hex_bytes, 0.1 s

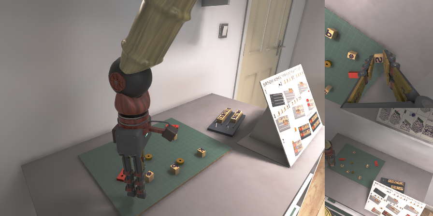R -62 373 368, 0 100 1, -22 1 -97, 23. Base. Camera 445, 0 40 91, 100 1 0

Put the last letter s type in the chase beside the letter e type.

8A170B7DF803800760D9C800800800
